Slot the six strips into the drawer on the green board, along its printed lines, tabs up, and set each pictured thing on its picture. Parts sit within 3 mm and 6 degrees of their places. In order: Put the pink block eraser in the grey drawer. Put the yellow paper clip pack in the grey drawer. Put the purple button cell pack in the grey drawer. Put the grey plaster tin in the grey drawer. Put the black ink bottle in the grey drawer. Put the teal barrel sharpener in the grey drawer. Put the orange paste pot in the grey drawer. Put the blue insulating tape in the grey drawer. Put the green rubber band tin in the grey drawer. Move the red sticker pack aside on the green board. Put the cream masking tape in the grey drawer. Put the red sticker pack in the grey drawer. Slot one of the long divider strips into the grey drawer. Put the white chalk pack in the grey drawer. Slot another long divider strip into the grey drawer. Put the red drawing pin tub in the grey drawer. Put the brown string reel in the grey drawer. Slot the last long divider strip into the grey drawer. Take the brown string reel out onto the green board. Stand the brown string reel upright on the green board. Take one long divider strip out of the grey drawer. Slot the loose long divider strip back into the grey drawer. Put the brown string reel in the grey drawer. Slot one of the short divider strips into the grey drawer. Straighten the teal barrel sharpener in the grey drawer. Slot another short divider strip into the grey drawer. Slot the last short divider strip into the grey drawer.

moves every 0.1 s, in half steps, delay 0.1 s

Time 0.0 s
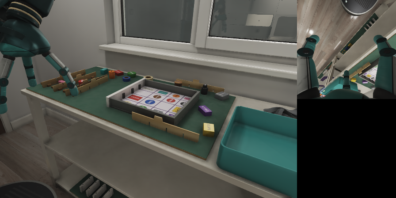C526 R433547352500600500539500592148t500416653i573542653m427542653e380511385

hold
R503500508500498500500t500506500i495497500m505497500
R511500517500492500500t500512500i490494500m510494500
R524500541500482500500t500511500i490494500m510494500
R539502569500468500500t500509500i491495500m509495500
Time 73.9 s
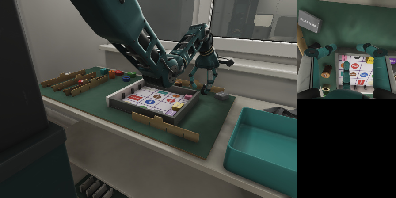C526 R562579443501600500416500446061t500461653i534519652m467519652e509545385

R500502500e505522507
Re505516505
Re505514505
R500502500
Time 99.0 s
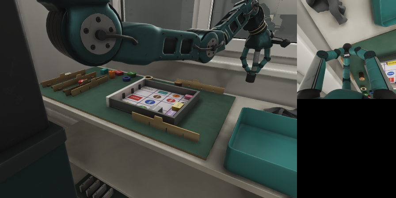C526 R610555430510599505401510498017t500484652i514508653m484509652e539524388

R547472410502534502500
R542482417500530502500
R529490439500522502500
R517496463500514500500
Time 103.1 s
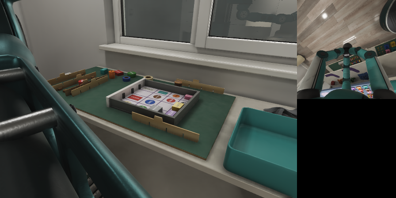C526 R543550164506599491509508599017t500484653i514508652m485509653e502520234

R502500502500498500500i495498498m505496497 B495500474
R500500502i495498498m505496497 B497500481
Ri495498498m504496498 B499500489
R504500501m504496498 B499500496
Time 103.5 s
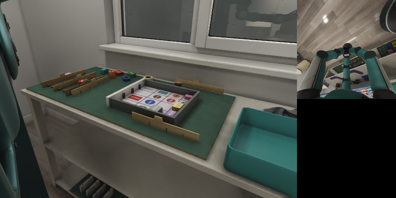C526 R532550158505599491515508599017t500484653i514508652m485509652e496520230

R504500501m504496498 B494500503
Ri495498498m505496497 B486500509
Rm505496497 B477500515
Rm505496497 B469500520
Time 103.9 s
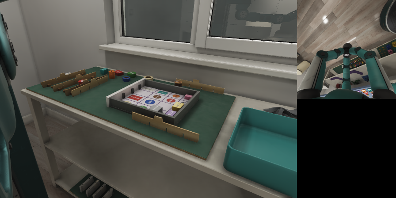C526 R531551160505599491514508599017t500484653i514508652m485509652e493520234

R497496505m504496498 B460499526
Rm504496498 B452499531
R501500504m504496498 B445498535
Rm505495497 B440498537
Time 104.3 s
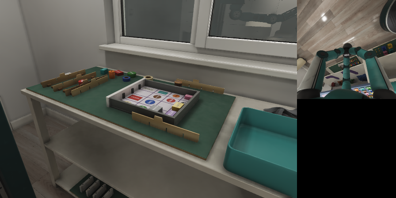C526 R525551178506599491505508600017t500484653i514508652m485509652e482520247

Rm505495497 B435498540
Rm505495497 B431498541
Rt500504498m504495497 B428497544
R500498500m504495497 B425497546
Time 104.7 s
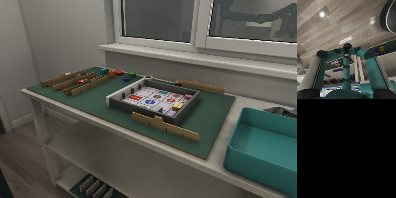C526 R516550199507599492495508600017t500484653i514508652m485509652e464520265

Rm504495498 B424497545
Rt500504499m505495498 B425497544
Rm505495498 B427497544
Rm505495497 B430497543
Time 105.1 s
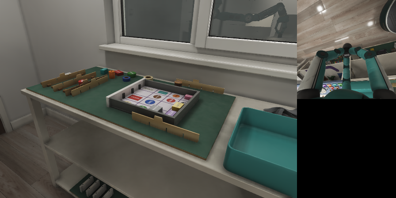C526 R501550223508599493482509598017t500484653i514508652m485509652e441520282

Rm505495497 B433497540
Rm505495497 B438498537
Rm504495497 B443498533
Rm504495497 B450498530
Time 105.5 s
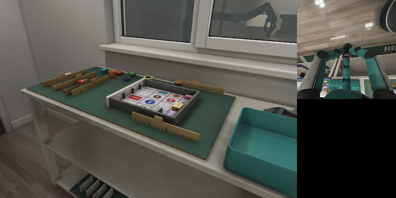C526 R485550243509599494471509595017t500484653i514508652m485509652e420520294

Rm504495497 B457498526
R502502500m504495498 B466499519
Rm504495498 B474499513
R501502496m504495498 B483499509
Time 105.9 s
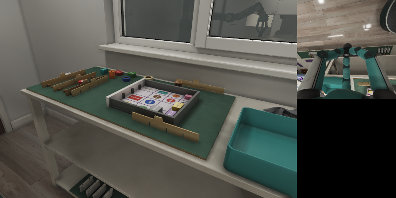C526 R475550254509599494465509593017t500484653i514508652m484509652e408520300

R502502498m505495497 B492499505
Rm505495497 B500500504
Rm505495497 B507500511
Rm504495497 B513500523
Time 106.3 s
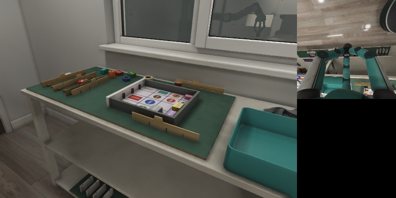C526 R473550256509599495463508593017t500484653i514508652m485509652e407520301

R503502504m504495498 B519500535
Rm504495498 B525501545
Rm504495498 B530501554
R505500503m505495497 B534502562
